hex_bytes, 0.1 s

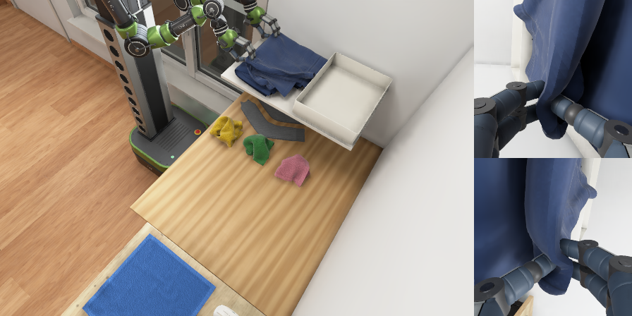R 95 834 979, 79 35 -50, 39 -92 -2, 0, tips 0 -4 143, 12 12 146, -12 14 147. L 204 833 1127, 71 36 -60, -32 93 18, 1, tips 0 5 142, 12 -14 146, -12 -13 145. Base. Camera 1241, 4 85 52, 100 -5 0

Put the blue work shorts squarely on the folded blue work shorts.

8077C27EC8258037F8FFF8008008008008008008008008007F78417ED7F27FE804FFF800800800800800800800800800800800800
